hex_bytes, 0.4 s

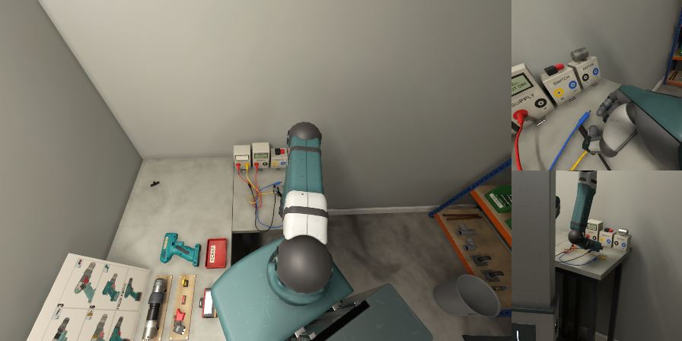R 122 920 585, -49 62 61, 83 12 54, 13, tips 17 27 106, 17 67 108, 6 44 74. Base. Camera 950, 0 80 60, 100 0 0

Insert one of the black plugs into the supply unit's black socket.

7E676D9598E677793CDDA800800800800800800800800800800800800
